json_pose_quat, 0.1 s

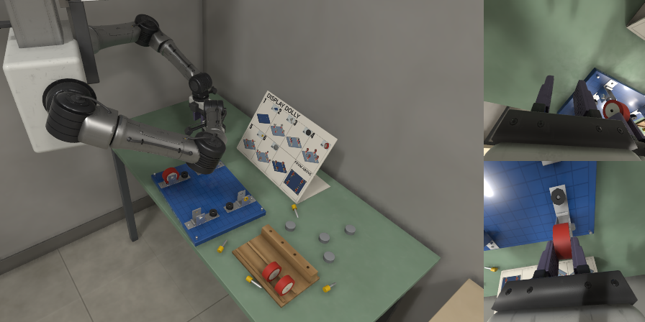R 502 22 137, 0 1 -100, -18 98 1, 24. L 509 210 149, 0 0 -100, 46 -89 0, 36. Base. Camera 114 -1117 1052, 32 70 -63, 93 -37 6
{"right": {"position": [0.502, 0.022, 0.137], "rotation": [0.000, 0.090, -0.996, -0.004], "gripper": 0.024}, "left": {"position": [0.509, 0.210, 0.149], "rotation": [0.000, 0.972, 0.237, 0.000], "gripper": 0.036}, "base": [0.000, 0.000, 0.000]}

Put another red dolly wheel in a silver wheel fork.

{"right": {"position": [0.502, 0.021, 0.131], "rotation": [0.002, 0.090, -0.996, 0.000], "gripper": 0.000}}
